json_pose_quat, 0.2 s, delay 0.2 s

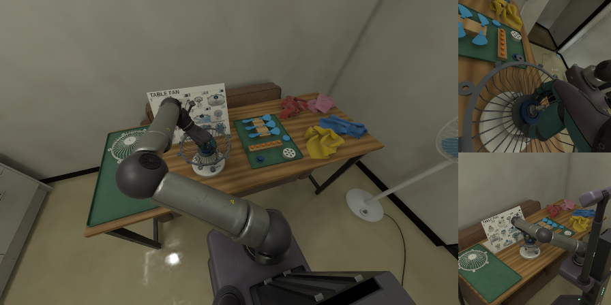R 502 98 139, 0 0 -100, -62 -79 0, 57, tips 14 11 124, 23 83 126, 5 83 126, -10 43 56, -22 42 51. Base. Camera 14 133 707, 59 -18 -79, -30 -95 0
{"arm": {"position": [0.502, 0.098, 0.139], "rotation": [0.001, 0.945, -0.326, 0.000], "gripper": 0.057, "thumb": [0.014, 0.011, 0.124], "index": [0.023, 0.083, 0.126], "middle": [0.005, 0.083, 0.126], "ring": [-0.010, 0.043, 0.056], "little": [-0.022, 0.042, 0.051]}, "base": [0.000, 0.000, 0.000]}

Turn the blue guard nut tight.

{"arm": {"position": [0.501, 0.099, 0.140], "rotation": [0.002, 0.954, -0.300, -0.001], "gripper": 0.063, "thumb": [0.015, 0.008, 0.124], "index": [0.024, 0.085, 0.126], "middle": [0.006, 0.086, 0.126], "ring": [-0.010, 0.039, 0.064], "little": [-0.021, 0.039, 0.058]}}
